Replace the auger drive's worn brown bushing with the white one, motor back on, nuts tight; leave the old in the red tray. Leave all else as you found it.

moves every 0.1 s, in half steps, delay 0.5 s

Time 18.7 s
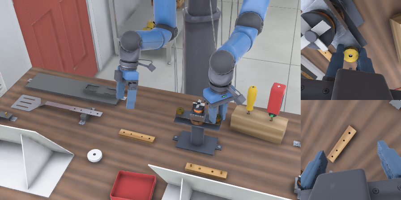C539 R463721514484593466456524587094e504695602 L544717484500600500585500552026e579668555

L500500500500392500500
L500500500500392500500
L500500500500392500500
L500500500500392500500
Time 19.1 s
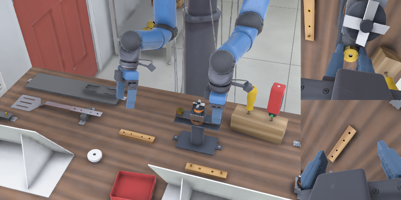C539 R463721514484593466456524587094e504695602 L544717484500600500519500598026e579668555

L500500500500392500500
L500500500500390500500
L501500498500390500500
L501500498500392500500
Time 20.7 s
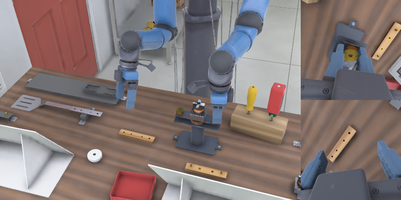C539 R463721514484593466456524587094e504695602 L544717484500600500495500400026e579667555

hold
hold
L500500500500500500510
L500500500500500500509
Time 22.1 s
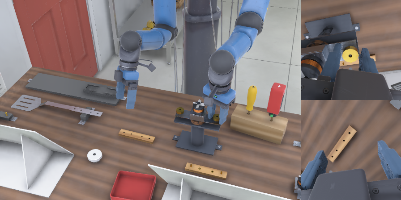C539 R463721514484593466456524587094e504695602 L544717484500600500574500432035e579667555

L500500500500608500500
L499500502500608500500
L499500502500608500500
L500500500500608500500
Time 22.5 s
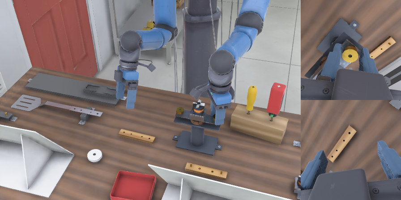C539 R463721514484593466456524587094e504695602 L544717484500600500510500400035e579667555

L502500501500608500500
L502498501500608500500
L500498500500608500500
L500500500500610500500
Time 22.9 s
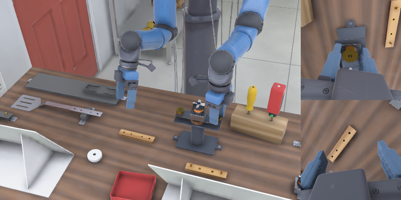C539 R463721514484593466456524587094e504695602 L544717484500600500434500425035e579667555

L500500500500610500500
L500500500500608500500
L500498500500608500500
L500498500500608500500
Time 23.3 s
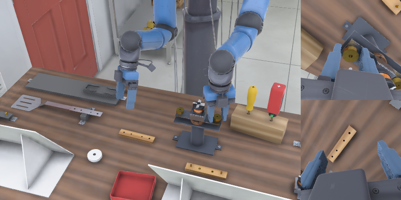C539 R463721514484593466456524587094e504695602 L544717484500600500400500497035e579668555

L500500500500608500500
L500500500500608500500
L500500500500608500500
L502500501500608500500
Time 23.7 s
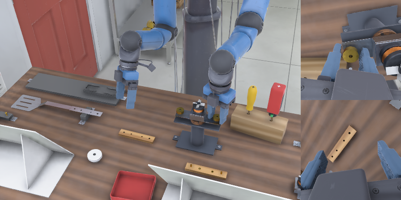C539 R463721514484593466456524587094e504695602 L544717484500600500430500571035e579668555

L501500503498608499500
L499498502498608499500
L500498500500608500500
L500500500500610500500
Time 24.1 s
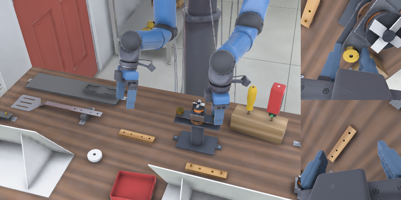C539 R463721514484593466456524587094e504695602 L544717484500600500505500600035e579667555

L500500500500608500500
L500500500500608500500
L500498500500584500500
L500500500500540500500
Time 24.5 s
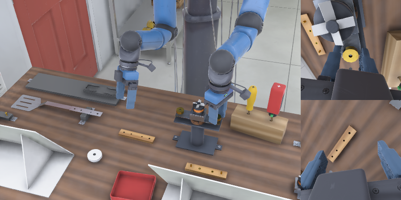C539 R463721514484593466456524587094e504695602 L544717484500600500576500565035e579668555

L500500500500510500500
hold
L500498500500500500484
hold
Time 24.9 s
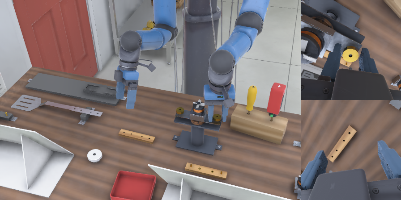C539 R463721514484593466456524587094e504695602 L544717484500600500600500490035e579667555

hold
hold
hold
hold
L502500501500474500492
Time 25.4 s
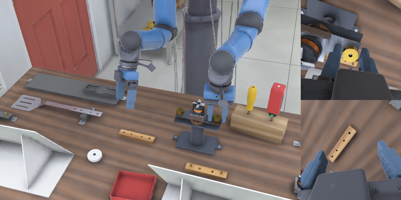C539 R463721514484593466456524587094e504695602 L544717484500600500598500480035e579667555

L502500501500432500500
L501500503500402500500
L499500502500392500500
L499500502500392500500
L499500502500392500500
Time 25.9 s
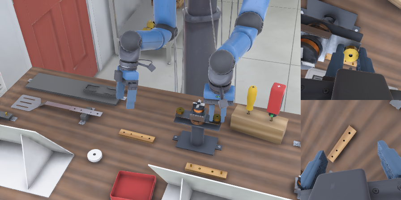C539 R463721514484593466456524587094e504695602 L544717484500600500598500480026e579667555

L499500502500392500500
L500500500500392500500
L500500500500392500500
L500500500500392500500
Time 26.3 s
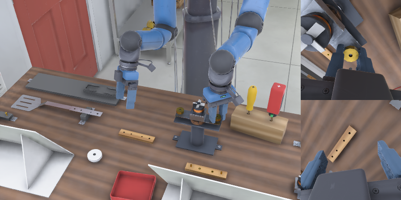C539 R463721514484593466456524587094e504695602 L544717484500600500590500544026e579667555

L498500499500390500500
L498500499500390500500
L498500499500392500500
L498500499500392500500
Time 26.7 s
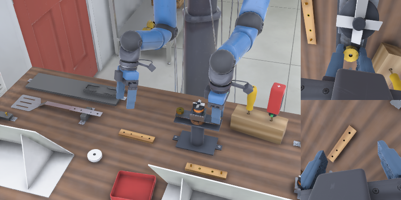C539 R463721514484593466456524587094e504695602 L544717484500600500530500595026e579667555

L498500499500392500500
L499500497500392500500
L499500497500392500500
L499500497500390500500
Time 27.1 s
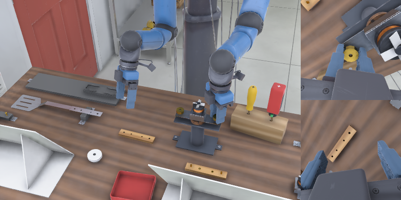C539 R463721514484593466456524586094e504695602 L544717484500600500450500587026e579668555

L501500498500390500500
L501500498500392500500
L501500498500392500500
L501500498500392500500
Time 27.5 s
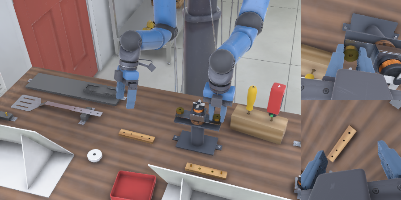C539 R463721515484593466456524586094e504695602 L544717484500600500403500523026e579668555

L501500498500392500500
L501500498500392500500
L501500498500390500500
L503500499500390500500
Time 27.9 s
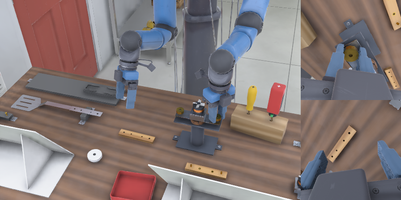C539 R463721514484593466456524587094e504695602 L544717484500600500417500444026e579668555

L503500499500392500500
L502500501500392500500
L502500501500416500500
L502500501500460500500
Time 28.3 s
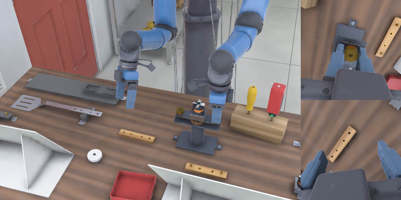C539 R463721514484593466456524587094e504695602 L543717484500600500485500401026e579667555

L502500501500490500500
hold
hold
L502500501500500500510
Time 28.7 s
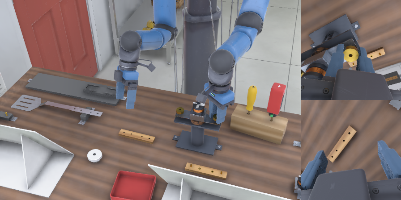C539 R463721514484593466456524587094e504695602 L544717484500600500562500422026e579667555

L502500501500500500509
hold
hold
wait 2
L500498500500526500500
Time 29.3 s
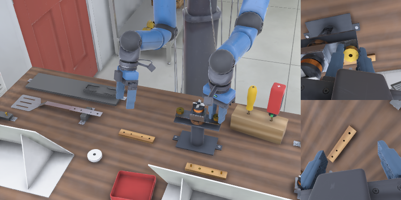C539 R463721514484593466456524587094e504695602 L544717484500600500575500434026e579667555

L500498500500568500500
L500500500500598500500
L500500500500608500500
L500500500500608500500
